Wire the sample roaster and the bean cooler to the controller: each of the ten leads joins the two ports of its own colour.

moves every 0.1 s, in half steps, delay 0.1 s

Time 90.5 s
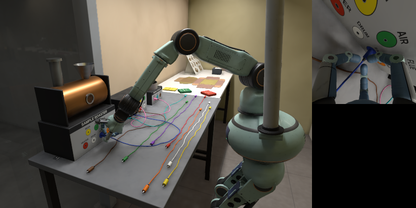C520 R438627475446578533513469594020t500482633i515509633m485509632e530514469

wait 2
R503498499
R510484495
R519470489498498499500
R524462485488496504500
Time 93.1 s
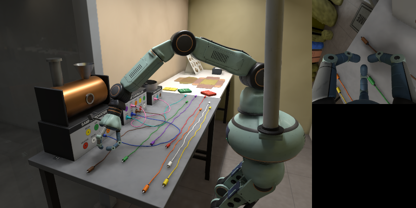C520 R444621432477580445525560576020t500482633i516509633m484509632e528520475

R499508497499500494500
R500502500
hold
hold
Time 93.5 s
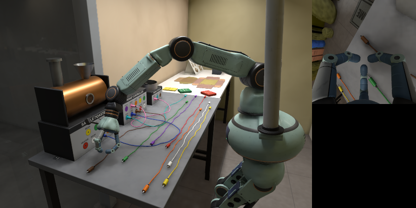C520 R444623431480581444527559576020t500482633i516509633m484509632e527521474

R483514486
R467530474
R463540472500498500500
R472540477
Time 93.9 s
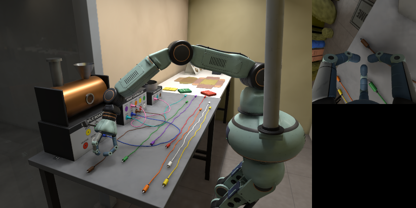C520 R439627427481581445527559576020t500482633i516509633m484509632e524531472

R479536484
R484530488
R491526492
R496520495t500506500i496498500m504498501
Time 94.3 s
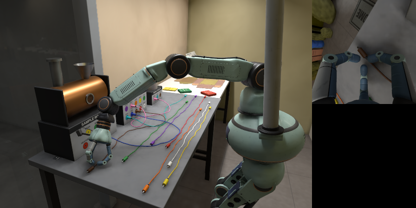C520 R435634424481581444526559576020t500482633i516509633m484509632e523542470

R498512499
R500510500t500505499i496498500m504498500
R500512500t500500499i496498500m505498500
Ri496498500m505498500
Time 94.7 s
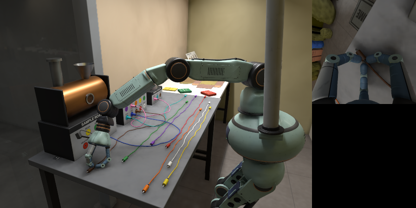C520 R435635423481581444526559576012t500485633i512507632m487507633e523543470

Rt500499500i496498500m505498500
Ri500501500m503499500
Rt500503499i496499497m504499497
Rt500505498i494499496m505499496
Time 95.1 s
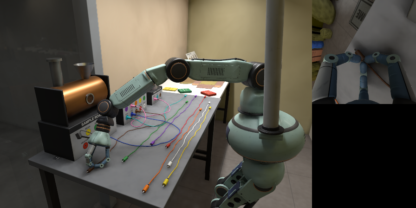C520 R435636424480581444526559576009t500483632i511504633m491504633e523543470

R503504495
R516480486499498497500
R534452472500496496500
R559434457500492493500i494498497m505498497
